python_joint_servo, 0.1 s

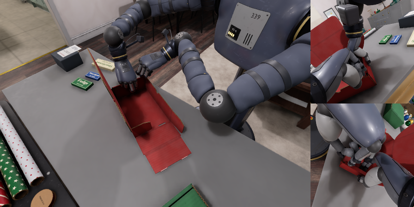R joints 68 50 -73 99 92 -73 -42, 510 -187 45, -1 -21 -98, 5 98 -21, 9, tips 15 32 123, 23 56 124, 6 58 124, -10 43 56, -22 41 51. L joints 64 -7 -91 104 3 -101 99, 455 -186 87, 37 -20 -91, -92 2 -38, 0, tips 21 -44 80, 17 -46 124, 6 -44 74, -10 -40 66, -23 -39 59. Torso joints 591. Base. Camera 644 337 526, -28 -59 -75, -88 47 -5
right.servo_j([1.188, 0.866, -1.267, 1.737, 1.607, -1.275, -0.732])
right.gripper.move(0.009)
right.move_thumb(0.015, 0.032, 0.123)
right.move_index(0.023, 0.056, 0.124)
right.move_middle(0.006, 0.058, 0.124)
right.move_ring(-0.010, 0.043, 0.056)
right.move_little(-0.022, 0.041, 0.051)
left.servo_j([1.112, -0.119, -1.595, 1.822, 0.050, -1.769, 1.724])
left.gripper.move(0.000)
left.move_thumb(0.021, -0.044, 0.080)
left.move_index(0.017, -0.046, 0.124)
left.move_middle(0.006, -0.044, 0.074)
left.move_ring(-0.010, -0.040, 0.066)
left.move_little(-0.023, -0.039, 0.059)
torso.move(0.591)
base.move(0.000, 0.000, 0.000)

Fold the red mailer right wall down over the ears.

right.servo_j([1.193, 0.864, -1.266, 1.742, 1.607, -1.278, -0.724])
right.gripper.move(0.000)
right.move_thumb(0.016, 0.039, 0.122)
right.move_index(0.023, 0.054, 0.124)
right.move_middle(0.006, 0.057, 0.123)
left.servo_j([1.144, -0.055, -1.559, 1.926, 0.092, -1.816, 1.713])
left.move_index(0.018, -0.042, 0.123)
left.move_middle(0.006, -0.043, 0.075)
left.move_ring(-0.010, -0.040, 0.067)
torso.move(0.590)
